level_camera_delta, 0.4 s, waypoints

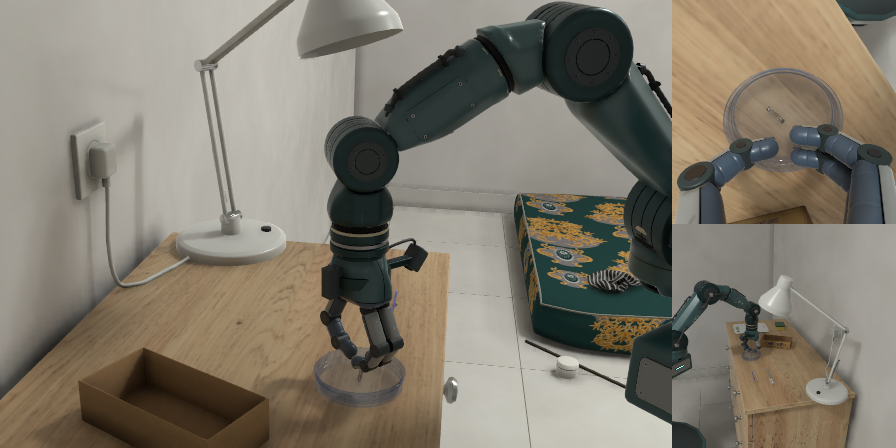R 32 421 742, 2 100 -2, 63 -3 -77, 8, tips 0 -11 108, 10 11 109, -10 11 109. Camera 450, 1 34 94, 100 -2 0

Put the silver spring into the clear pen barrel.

R500529501500501500501t500500500i500501500m500501500
